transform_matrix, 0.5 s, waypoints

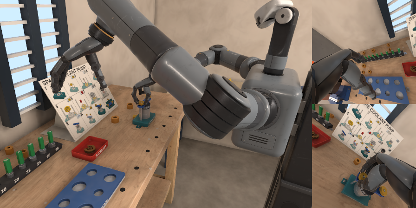R 593 -49 132, 1 0 -100, 99 12 1, 24, tips 17 26 123, 25 65 124, 6 68 124, -13 42 57. L 516 416 372, 0 -1 -100, -79 -61 0, 96, tips 17 13 122, 29 -106 123, 6 -107 125, -18 -107 121. Base. Camera 69 860 588, 40 -82 -41, -89 -45 5
right matrix: -0.125 0.992 0.006 0.593 0.992 0.125 0.002 -0.049 0.001 0.006 -1.000 0.132; gripper: 0.024; thumb: 0.017 0.026 0.123; index: 0.025 0.065 0.124; middle: 0.006 0.068 0.124; ring: -0.013 0.042 0.057
left matrix: 0.614 -0.789 -0.001 0.516 -0.789 -0.614 -0.005 0.416 0.004 0.004 -1.000 0.372; gripper: 0.096; thumb: 0.017 0.013 0.122; index: 0.029 -0.106 0.123; middle: 0.006 -0.107 0.125; ring: -0.018 -0.107 0.121
base: 0.000 0.000 0.000

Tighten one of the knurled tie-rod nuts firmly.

right matrix: -0.248 0.969 0.000 0.598 0.969 0.248 0.006 -0.086 0.005 0.001 -1.000 0.183; gripper: 0.047; thumb: 0.017 0.014 0.123; index: 0.026 0.078 0.124; middle: 0.006 0.079 0.124; ring: -0.013 0.040 0.062
left matrix: 0.614 -0.789 -0.001 0.515 -0.789 -0.614 -0.004 0.417 0.003 0.003 -1.000 0.373
base: 0.000 0.000 -0.002
